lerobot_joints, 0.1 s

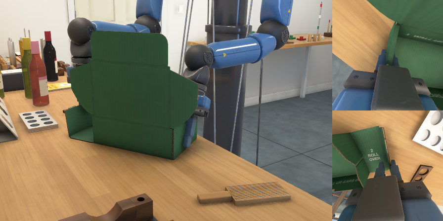R joints 5 4 95 0 -100 -6, 456 -247 67, -1 1 -100, 2 -100 -1, 21. L joints -25 -3 92 -12 -65 29, 479 80 26, 44 1 -90, 3 -100 1, 14. Torso joints 771. Base. Camera 1227 413 371, -85 -43 -30, -46 89 0
{"right_j1.pos": 4.9, "right_j2.pos": 3.8, "right_j3.pos": 95.4, "right_j4.pos": 0.3, "right_j5.pos": -99.7, "right_j6.pos": -6.1, "right_grip.pos": 22, "left_j1.pos": -24.6, "left_j2.pos": -3.4, "left_j3.pos": 92.0, "left_j4.pos": -12.1, "left_j5.pos": -65.4, "left_j6.pos": 29.4, "left_grip.pos": 14, "t1.pos": 771.2, "forward.pos": 0.0, "left.pos": 0.0, "turn_left.pos": 0.0}

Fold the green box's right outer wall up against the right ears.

{"right_j1.pos": 4.8, "right_j2.pos": 3.7, "right_j3.pos": 95.0, "right_j4.pos": 0.3, "right_j5.pos": -99.1, "right_j6.pos": -6.0, "right_grip.pos": 22, "left_j1.pos": -24.6, "left_j2.pos": -3.5, "left_j3.pos": 91.5, "left_j4.pos": -12.4, "left_j5.pos": -64.6, "left_j6.pos": 29.7, "left_grip.pos": 10, "t1.pos": 770.8, "forward.pos": 0.1, "left.pos": -0.2, "turn_left.pos": 0.0}
